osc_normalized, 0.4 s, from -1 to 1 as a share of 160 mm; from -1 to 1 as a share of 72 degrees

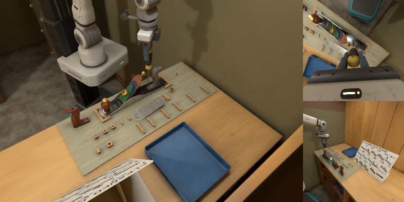R 497 -54 1028, 0 0 -100, -35 94 0, 31. Camera 893 -594 1510, -38 54 -75, 81 58 1

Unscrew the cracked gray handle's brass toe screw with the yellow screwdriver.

[0.001, -0.002, 0.009, -0.005, -0.003, 0.192, 0.61]
